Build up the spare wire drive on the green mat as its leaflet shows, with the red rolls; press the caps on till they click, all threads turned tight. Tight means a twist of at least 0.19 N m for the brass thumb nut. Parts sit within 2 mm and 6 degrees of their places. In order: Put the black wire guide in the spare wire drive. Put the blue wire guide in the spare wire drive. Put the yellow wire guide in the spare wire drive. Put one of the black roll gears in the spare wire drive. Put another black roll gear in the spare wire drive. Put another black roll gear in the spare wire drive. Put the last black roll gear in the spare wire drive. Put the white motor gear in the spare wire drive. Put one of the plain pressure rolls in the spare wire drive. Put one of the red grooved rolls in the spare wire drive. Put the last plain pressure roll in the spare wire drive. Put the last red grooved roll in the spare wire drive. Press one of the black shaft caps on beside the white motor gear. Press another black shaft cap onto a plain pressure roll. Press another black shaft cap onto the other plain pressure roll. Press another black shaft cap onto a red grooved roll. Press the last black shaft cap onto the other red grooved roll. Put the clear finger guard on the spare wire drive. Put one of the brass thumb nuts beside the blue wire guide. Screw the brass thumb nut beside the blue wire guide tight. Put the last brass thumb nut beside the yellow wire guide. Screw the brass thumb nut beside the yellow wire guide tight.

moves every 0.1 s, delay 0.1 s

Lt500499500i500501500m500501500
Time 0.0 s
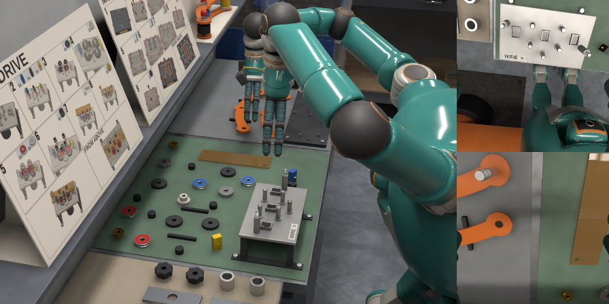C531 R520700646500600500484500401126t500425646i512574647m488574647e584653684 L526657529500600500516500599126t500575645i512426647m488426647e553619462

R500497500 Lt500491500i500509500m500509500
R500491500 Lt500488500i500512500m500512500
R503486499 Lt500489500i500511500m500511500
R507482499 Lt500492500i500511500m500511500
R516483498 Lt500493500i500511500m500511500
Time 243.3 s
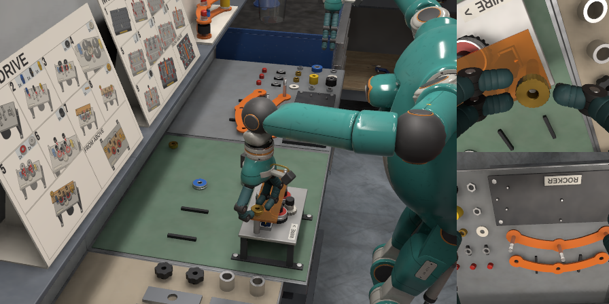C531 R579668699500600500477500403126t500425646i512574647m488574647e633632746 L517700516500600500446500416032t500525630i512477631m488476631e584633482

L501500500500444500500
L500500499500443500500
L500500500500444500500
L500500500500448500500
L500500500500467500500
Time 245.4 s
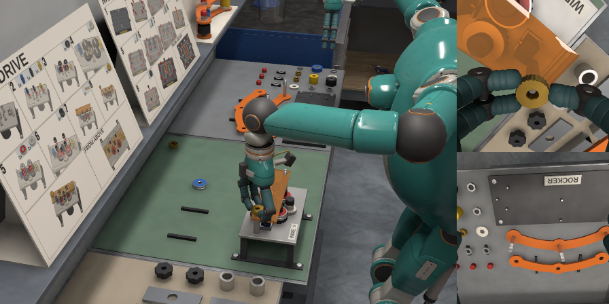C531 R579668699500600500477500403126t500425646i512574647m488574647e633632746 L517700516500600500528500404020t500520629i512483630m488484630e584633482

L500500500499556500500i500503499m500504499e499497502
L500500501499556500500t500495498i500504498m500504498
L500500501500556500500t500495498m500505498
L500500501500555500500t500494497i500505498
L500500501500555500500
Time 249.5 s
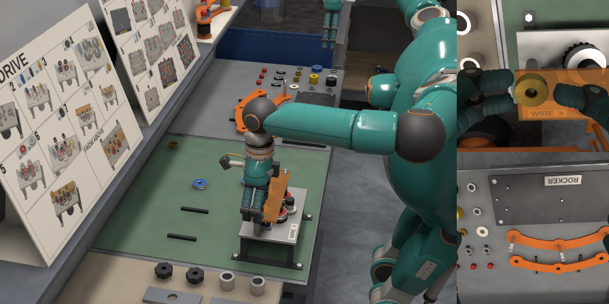C531 R579668699500600500477500403126t500425646i512574647m488574647e633632746 L517700516500600500521500598031t500525629i512477630m488477631e584633482

L500500500500443500500
L500500500499444500500
L500500500499444500500
L499500500500444500500
L499500500500444501500
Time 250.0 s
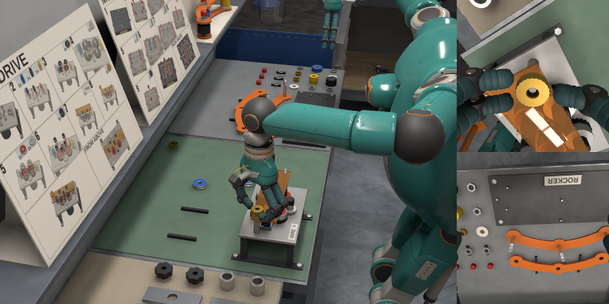C531 R579668699500600500477500403126t500425646i512574647m488574647e633632746 L517700516501600499424501565031t500525629i512477630m488477631e583633482

L500500500500443501500
L501500500500444500500
L500500499500444500500e499497502
L500500499499444500500
L500499500500444500500
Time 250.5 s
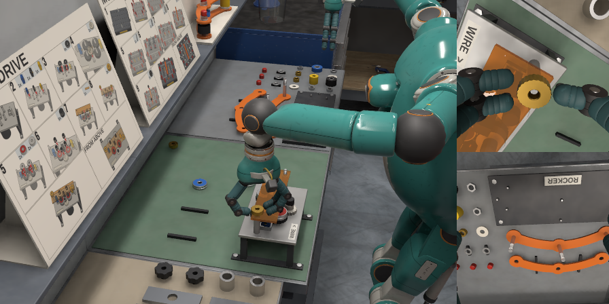C531 R579668699500600500477500403126t500425646i512574647m488574647e633632746 L517700516500600500406500465031t500525629i512477630m488477631e584633482

L501502500500443500500
L500500500500443500500
L500500500500444500500
L500500500499444500500
L500500500499444500500
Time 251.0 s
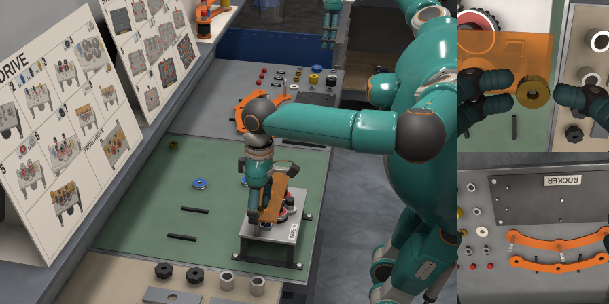C531 R579668699500600500477500403126t500425646i512574647m488574647e633632746 L517700516500600500486500401031t500525629i512477630m488477631e584633482

L500500501500444501500
L500500501500447501500
L501499500500467500500
hold
hold
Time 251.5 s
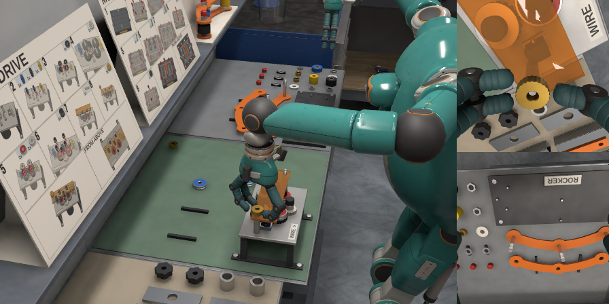C531 R579668699500600500477500403126t500425646i512574647m488574647e633632746 L517700516500600499570499429031t500525629i512477630m488477631e584633482

L499500500500500500500
hold
L500500500t500494500i500504500m500504500
L500500500i500505500m500505500
L499501500501501501500m500505500
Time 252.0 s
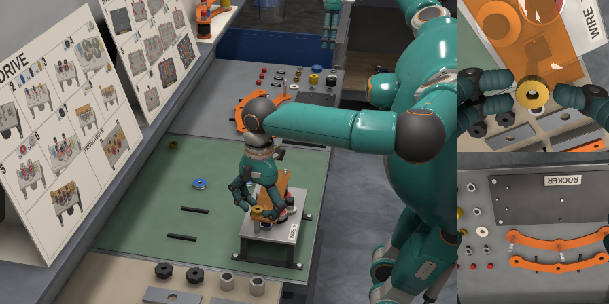C531 R579668699500600500477500403126t500425646i512574647m488574647e633632746 L517700516500600499571499430029t500524629i512478630m488477631e584633482

Lt500502500i500505500m500505500
L500500500500501500500t500501500i500499500m500500499
L500500500500502500500t500498499i500501500m500501499
L500500500500504500500t500495497i500502498m500503498
L500500500500507500500t500493497i500505498m500505498
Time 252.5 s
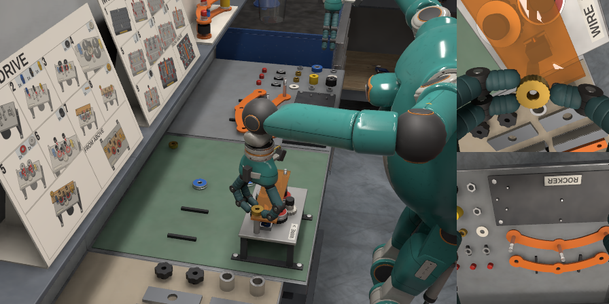C531 R579668699500600500477500403126t500425646i512574647m488574647e633632746 L517700516500600500570500428023t500522629i512482630m488482630e584633482

L500500500500511500500i500505498
L500500500500520500500t500494498m500505499
L499499500500530500500i500504499
Re499500500 L499499500500541500500e499497501
L499500500500550500500m500505498
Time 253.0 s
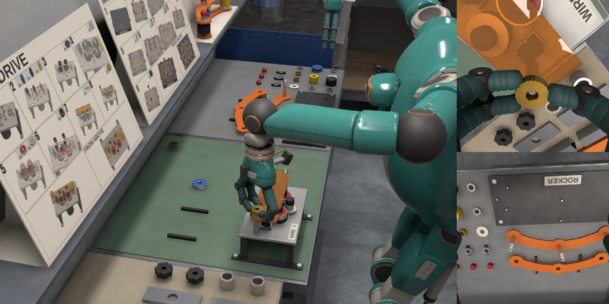C531 R579668699500600500477500403126t500425646i512574647m488574647e633632746 L517700516500600500544501410019t500519629i512484630m488484630e584633482

L499500500500555500500t500494497
L499500500500556500500
L499500500500556500500
L500500501499556500500
L500500501499556500500
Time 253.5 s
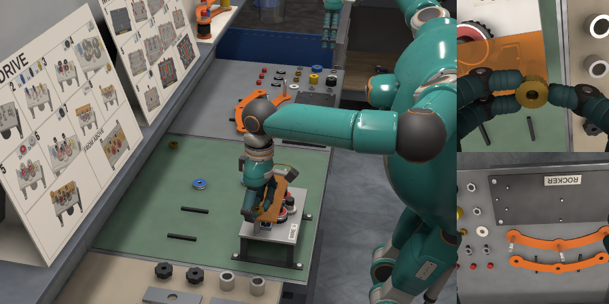C531 R579668699500600500477500403126t500425646i512574647m488574647e633632746 L517700515500600501447501415018t500519629i512484630m488484630e584633482

L500500501500556500500
L500500501500556500500
L500500501500556500500
L500500501500556500500
L500500501500556500500
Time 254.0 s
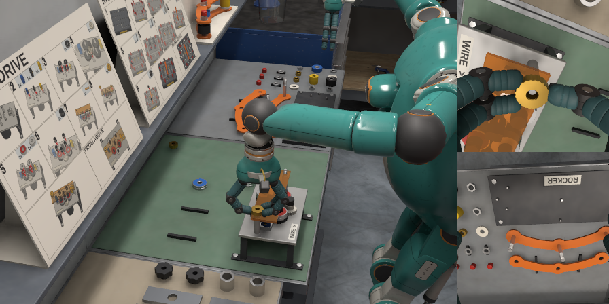C531 R579668699500600500477500403126t500425646i512574647m488574647e633632746 L517700516500600500400500505018t500519629i512484630m488484630e584633482

L500500501500556500500e500498501
L500500501500556500500
L501500501500556500500
L501500500500556500500
L501500500500556500500
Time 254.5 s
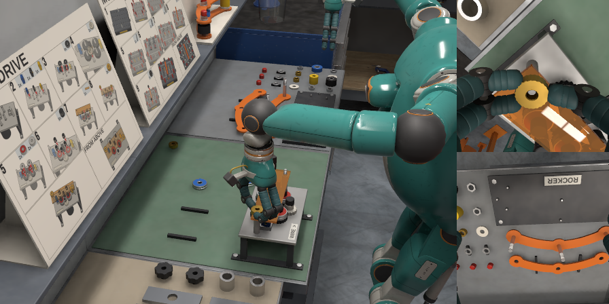C531 R579668699500600500477500403126t500425646i512574647m488574647e633632746 L517700516500600500456500590018t500519629i512484630m488484630e584633482

L501500500500555500500
L501500500500556500500
L500500500500556500500
L500500500500556500500
Re500499500 L500500500500556500500e501497500
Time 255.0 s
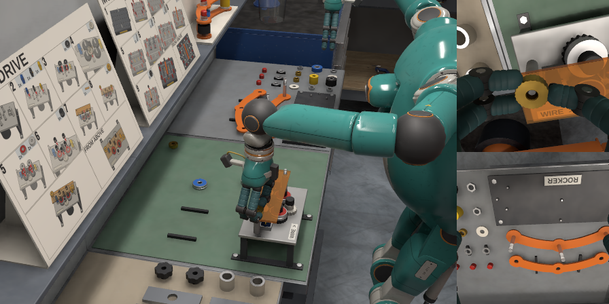C531 R579668699500600500477500403126t500425646i512574647m488574647e633632746 L517700516500600500556500583018t500519629i512484630m488484630e584634482

L500500500500556500500
L500500499500556500500
L500500499500556500500
L500500499500552500500
L500500500500532500500
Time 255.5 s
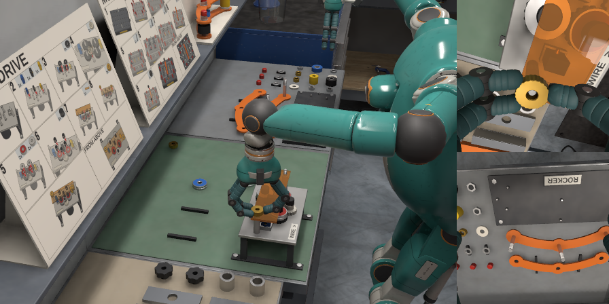C531 R579668699500600500477500403126t500425646i512574647m488574647e633632746 L517700516500600500600500491018t500519629i512484630m488484630e584633482

L500500500500511500500
hold
hold
L500499500500496499500t500496498i500503499m500504498
L500499500500491499500t500499500i500501500m500501500
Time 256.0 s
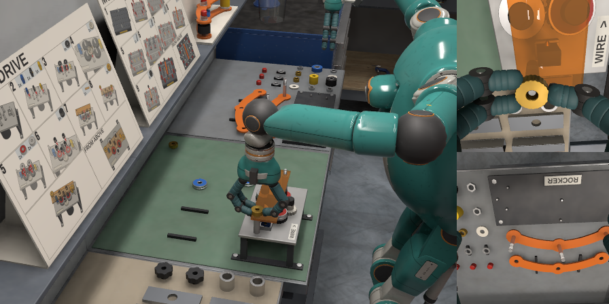C531 R579668699500600500477500403126t500425646i512574647m488574647e633632746 L517700516500600500593500463018t500519629i512484630m488484630e584633482

L500499500500481500500t500501500i500499500m500499500
L500499500500470500500t500502500i500498500m500498500
L500500500500458500500t500503500i500496500m500497500
L500500500500449500500t500504499i500496499m500496499
L500500500500445500500t500504500i500495500m500496500
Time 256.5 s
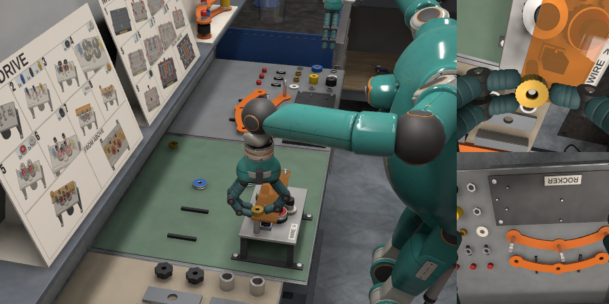C531 R579668699500600500477500403126t500425646i512574647m488574647e633632746 L517700516500600500600500509023t500522629i512482630m488481631e584634482

L500500500500444500500t500502500
L499500500500444500500
L499500500499444500500m500499500
L500500500499444500500m500499500e501496501
L500500500500443500500
